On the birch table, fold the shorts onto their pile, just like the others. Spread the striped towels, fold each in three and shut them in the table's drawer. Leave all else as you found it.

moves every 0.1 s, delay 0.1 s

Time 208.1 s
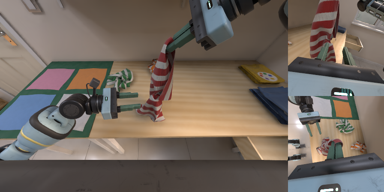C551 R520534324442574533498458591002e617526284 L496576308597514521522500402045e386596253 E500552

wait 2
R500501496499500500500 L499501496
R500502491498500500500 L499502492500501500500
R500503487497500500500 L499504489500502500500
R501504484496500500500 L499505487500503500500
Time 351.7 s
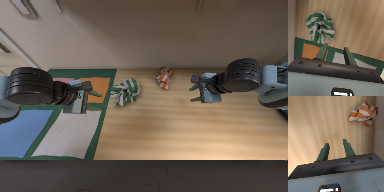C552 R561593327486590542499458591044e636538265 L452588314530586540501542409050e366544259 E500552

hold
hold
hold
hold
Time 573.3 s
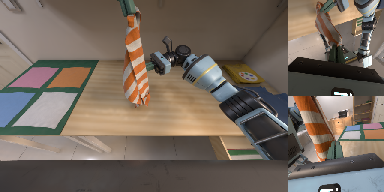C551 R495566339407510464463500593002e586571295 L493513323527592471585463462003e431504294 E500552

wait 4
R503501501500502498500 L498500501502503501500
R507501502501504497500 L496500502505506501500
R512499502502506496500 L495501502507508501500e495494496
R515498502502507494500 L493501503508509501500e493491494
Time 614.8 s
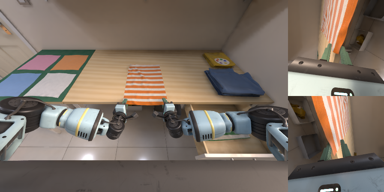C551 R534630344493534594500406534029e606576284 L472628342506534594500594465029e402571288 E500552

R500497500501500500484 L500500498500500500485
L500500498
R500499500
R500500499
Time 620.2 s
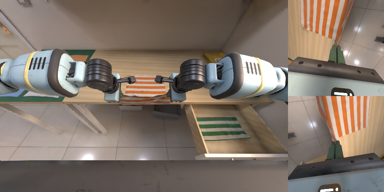C551 R534598331493592539500461592002e612544290 L472596330507592538500538408002e394538290 E500552

R500504516496500500500 L500504516496500500500
R500504516496500500500 L501504516497500500500
R500504515496500500500 L501505516497500500500
R500505514496500500500 L500506515496500500500
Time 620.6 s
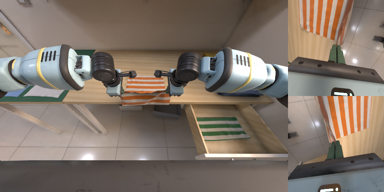C551 R534599338493594533500467594002e609545291 L472597338507594533500533406002e397539292 E500552

R500506514496500500500 L500506514496500500500e507500504
R500506514497500500500 L500506514497500500500
R500506514497500500500 L500506515497500500500
R500507514 L500508514497500500500
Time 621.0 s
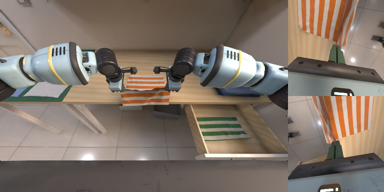C551 R534602345493596527500473596002e606546293 L472600344507596528500528404002e401540294 E500552

R499509513498500501500 L500509514497499500500
R500510513497500500500 L500510514498500500500
R500511513497500500500e490501505 L501511513498500500500
R500512512498500500500 L500512512498500500500
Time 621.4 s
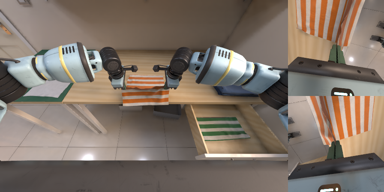C551 R534605351493597524500476597002e602548295 L472604351507597524500524403002e405542296 E500552

R500512512498500500500 L500512512498500500500
R500513510498500500500 L500513511498500500500
R500513509498500500500 L501513510498500500500
R500513509498500500500 L500513509498500500500
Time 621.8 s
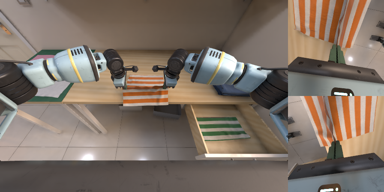C551 R534611356493598520500480598002e598550297 L472609356507598520500521402002e409546297 E500552

R500514508 L500514508498500500500
R499515506499500500500 L500515507
R500515506499500500500 L500515507499500499500e508505502
R500516506498500500500 L500516506
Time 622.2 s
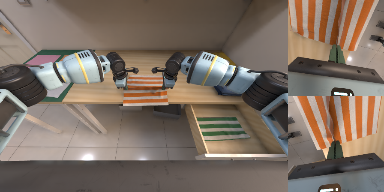C551 R534617359493598518500482598002e594553298 L472615360507598518500518402002e413549299 E500552

R500516505 L500516506499500500500
R500514503 L500515504
R500510502 L501510502499500500500
R500505501499500500500 L500505501
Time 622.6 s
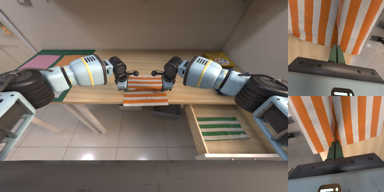C551 R534624361493598516500484599002e591557298 L472623362507598516500516401002e416553299 E500552

hold
hold
hold
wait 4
R500500499 L500500503
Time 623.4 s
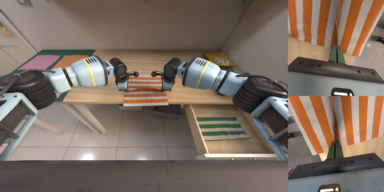C551 R534626362493599515500484599002e590557298 L472624363507598516500516401002e417554299 E500552

R500500498 L500501505
R500501497 L501501505
R500502497 L500501505
L500501503
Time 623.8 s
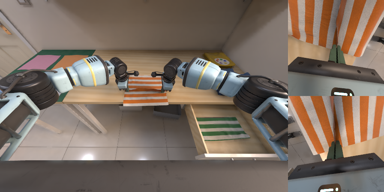C551 R534626361493599515500484599002e591558298 L472624365507598516500516401002e418554300 E500552

hold
hold
R500500501500500500510 L500500501500500500510
R500500502500500500515 L500500503500500500515
R500500504 L500500505
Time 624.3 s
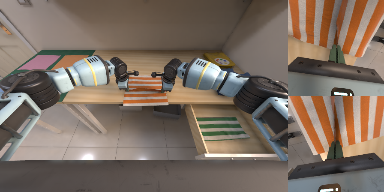C551 R534626361493599516500484599007e591558298 L472625365507598516500516401007e419554300 E500552

R500500505500500500511 L500500505499500500511
R500500506 L500500506
R500500506500500500510 L500500506500500500510
R500500506 L500500506
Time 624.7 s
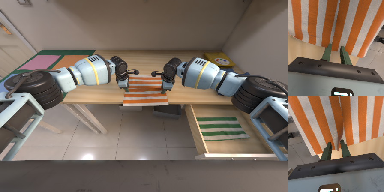C551 R534626363493599516500484599028e589558299 L472625368507599515500515401028e421555300 E500552

R500500507500500500506 L501500506501500500506
R499500507 L501499507
R500500508501500500500 L500499507
R500500510 L499500507
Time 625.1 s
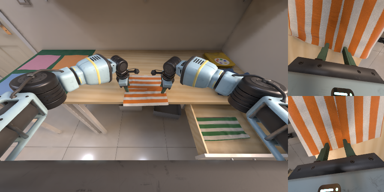C551 R534626366493599515500484599044e586558299 L472624371507598516500516401044e425555301 E500552

R500500511501500500500 L500501508501500500500
R500499511501500500500 L500500508
R500499511502500500500 L500499508502500500500
R499499510 L501499507
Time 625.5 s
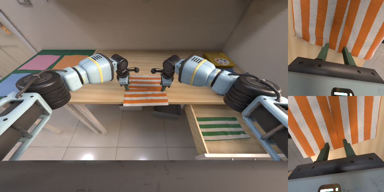C551 R534626370493598517500483599044e583558300 L472625374507598517500517401044e427556301 E500552

R500499508501500500500 L501499506501500500500
R500497505502500500500 L500498504502500500500
R500494503504500500500 L500494503504500500500
R500487502505500500500e511491499 L499486502505500500500
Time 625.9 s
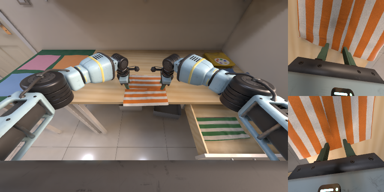C551 R534625374493598519500481598044e581558301 L472624376507598519500519402044e429556301 E500552

R500480501505500500500e512487500 L499480502505500500500
R501479500504500500500 L499480502504500500500
R501484500503500500500 L500484501503500500500e494488501
R500492500 L500492500
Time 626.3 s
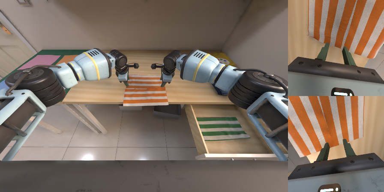C551 R534618374493596526500474596044e585553300 L472616377507596526500526404044e424551301 E500552

hold
L500500500
R500500500
hold
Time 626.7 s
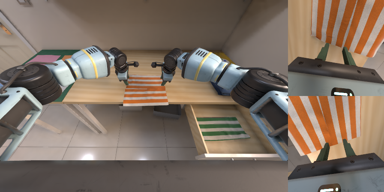C551 R534616374493596527500472596044e586553300 L472614377507596527500527404044e423549301 E500552

hold
L502502508503500500494
L504504516507500500483
L506505522510500500500
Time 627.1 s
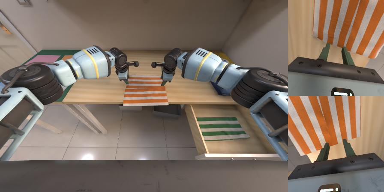C551 R534616374493596527500473596044e586552300 L472615380507595531500531405032e424550301 E500552

L507505526513500500489
L507506527514500500500
L505506526513500500496
L504506523511500500500
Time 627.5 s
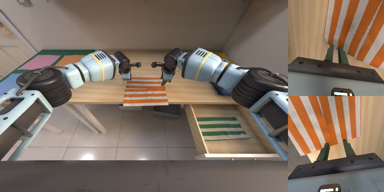C551 R534616374493596527500473596044e586552300 L475617392507587550500550413012e431554302 E500552

L504507521510500500500
L503508520509499500500
L503507519508500500496
L503507517508500500500
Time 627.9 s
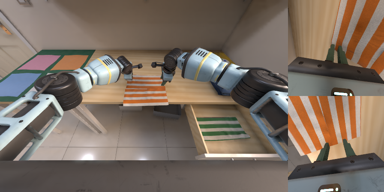C551 R534616374493596527500473596044e586552300 L476620400507580560500560420006e436557302 E500552

L502507516508500500500
L501508513507500500500
L500508510506500500500
L498508508
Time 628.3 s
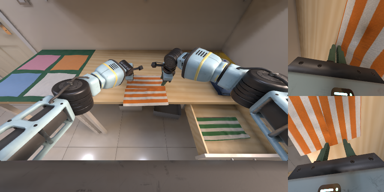C551 R534616374493596527500473596044e586552300 L477624407507572569500569427006e447563300 E500552

L495507506
L491505503
L488503501
L486500502
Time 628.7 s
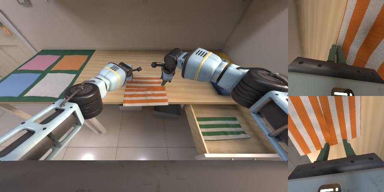C551 R534616374493596527500473596044e586552300 L474626409507572569500569428006e453565299 E500552

L484500502
L484500502
L484500501
L487500500
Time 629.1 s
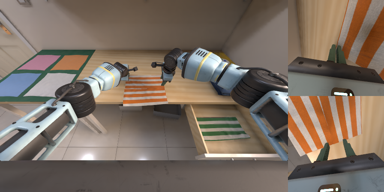C551 R534616374493596527500473596044e586552300 L467626409507572569500569428006e446565300 E500552

L489500499
L494497497
L496493494e474489503
L497486489e466482503
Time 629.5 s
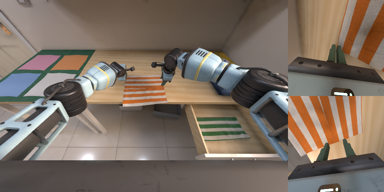C551 R534616374493596527500473596044e586552300 L463625408507572569500570428006e438564300 E500552

L496481484
L497481485
L498486488
L500492494500500500500
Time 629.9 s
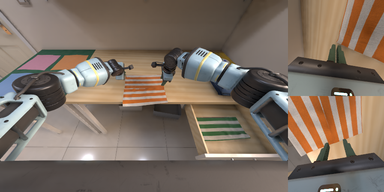C551 R534615374493596527500472596044e586552300 L462617402507572569500569428006e423557300 E500552

hold
L500500500
hold
L500500499500500500504
R500498499501500500500 L501496493
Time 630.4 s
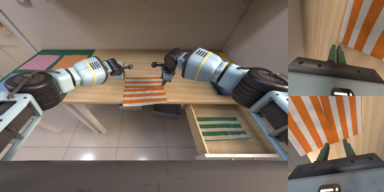C551 R534615374493596527500473596044e586552300 L462616401507572569500570428006e420555300 E500552

R500495497503500500503 L502492486500500500511
R500493495504500500500 L503488478
R500492493504500500500 L504486473500500500509
R499492491505500500500 L504487471
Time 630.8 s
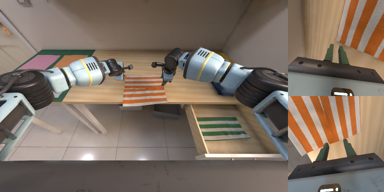C551 R534614373493595531500469595047e589552300 L463613395507572569500570428017e414553299 E500552

R500492490505500500503 L505489470500500500508e481489494
R500493489504500500500 L505491470
R499493489505500500500 L505494470500500500507
R499494488506500500500 L505496470
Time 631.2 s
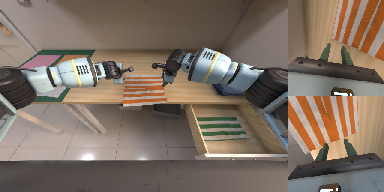C551 R534610369493592538499462593050e595550298 L465608382507571570500570429034e405548296 E500552

R500494487506500500504 L506496470501500500507
R501495486506500500500 L506498469
R500495485507500500500 L506499468501500500506
R500495484507500500500e513497494 L507499469502500500500e493500496
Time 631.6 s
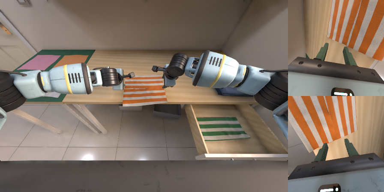C551 R534607363493588546499454589054e601550295 L468606368507571571500571429048e399548293 E500552

R501496482507500500505e512497494 L506499469502500500506e494500496
R500497481508500500500 L505500469503500500500e494502496
R500500479509500500504 L503501469503500500504
R501504474510501500500 L502504468504500500500
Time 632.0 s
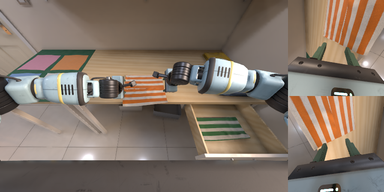C551 R533606355493582556499443582059e607549292 L470606354507568573500573432060e396549291 E500552

R500508470510500500503 L502506467505500500505
R500512469510500500500 L502509468506500500500
R500513469511500500504 L501511470506500500505
R500515473511500500500 L500513473506500500500e502515498
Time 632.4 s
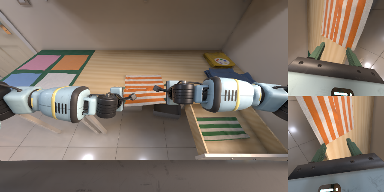C551 R533608343493572569500431573066e611555289 L472608340507562578500578438069e394555289 E500552

R500515479511500500500e500518495 L500514477506500500500
R501517485511501500500 L501514482507500500500
R500517490512500500505 L501515486508500500505
R500519493511500500500 L500517489508500500500
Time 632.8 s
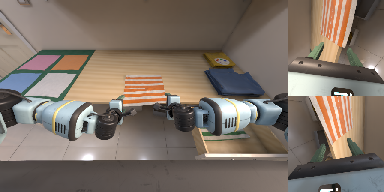C551 R534615332493560580500420560070e612563286 L472614329507554584500584446074e395562288 E500552

R500519495511500500500 L500517491508500500500
R499517498511500500500 L500516495508500500500
R500515501509500500500 L500515498507500500500
R500513505508500500500e494510499 L500513502506500500500
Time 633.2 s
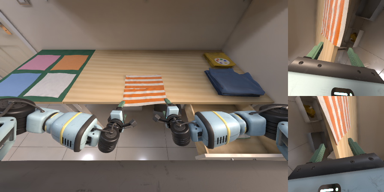C551 R533623330493545589500411545075e610573283 L472622325507543590500590457079e397570286 E500552

R500512507507500500500 L500512504505500500500
R500509507505500500500 L500510505504500500500
R500506506503500500500 L500507505503500500500
R500503504502500500500 L500503503502500500500
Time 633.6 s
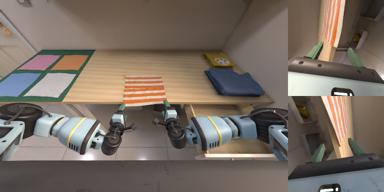C551 R533629333493535593500406535075e608578282 L472627327507535593500594465079e399576285 E500552

L500501501
Le502497503
hold
hold
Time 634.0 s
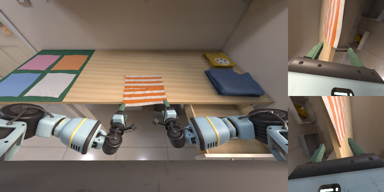C551 R534629333493534594500406534075e608578282 L472628328507534594500594466079e400575285 E500552

R500499503 L500500503
R500499506 L500500507
R500500510 L500500511
R500501512 L500500513
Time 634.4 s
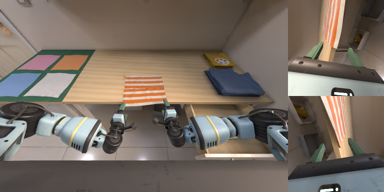C551 R534629335493534594500406534075e608578282 L472628329507534594500594466079e400575286 E500552

R500500512 L500500514
R500500512 L500501514
R501500513e497495504 L500501513
R500500512 L500501513
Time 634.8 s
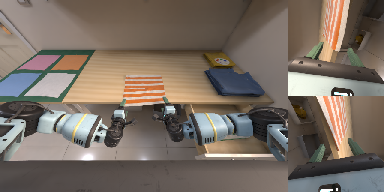C551 R534629341493534594500406534075e607576284 L472628336507534594500594466079e400573287 E500552

R500500510 L500500511
R500501507 L500501508
L500500504
hold
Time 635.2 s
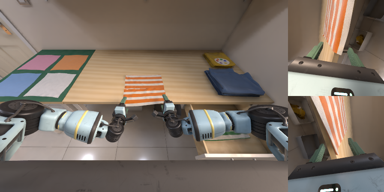C551 R534630344493534594500406534075e606576285 L472628340507534594500594466079e401573287 E500552

R499499500
hold
R500500500
hold
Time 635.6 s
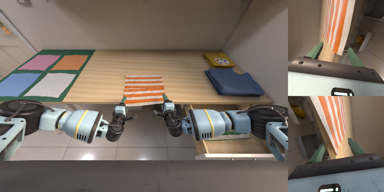C551 R534629345493534594500406534075e606576285 L472628340507534594500594466079e401573287 E500552

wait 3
R500500499500500500488 L500500500500500500488
R500500499500500500476 L500500499500500500474
R500499499
R500499499500500500487 L500499499500500500484
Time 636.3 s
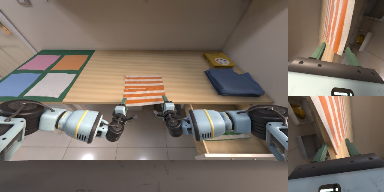C551 R534629344493534594500406534052e606576285 L472628340507534594500594466057e401573287 E500552

R500499499
R500498500501500500487 L500499499500500500486
R500498500
R500496501500500500487 L500499499500500500487
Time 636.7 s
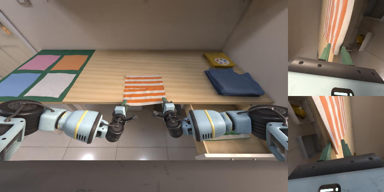C551 R533630343492534594500406535026e606576284 L472628340507534594500594466027e401573287 E500552

R500497501
R500496502501501500493 L500500500500500500493
R500498501501500500493 L500500500500500500493
R500499500501500500495 L500500499500500500494
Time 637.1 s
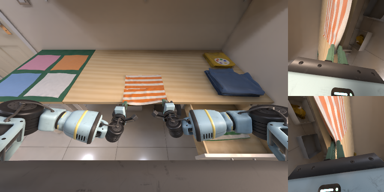C551 R534628343493535594500406535003e606575285 L472628340507534594500594466012e400573287 E500552

L500500499500500500494
L500500499500500500494
hold
hold
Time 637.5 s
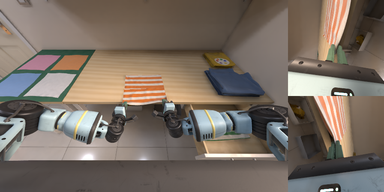C551 R534628343493534594500406534003e606576284 L472628339507534594500594466011e400573287 E500552

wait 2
R500498498498500500500 L500498498498500500500e500494503
R500496496495500500500 L500495495496500500500
R500494494493500500500 L500492493493500500500
R500493493492500500500 L500491491492500500500
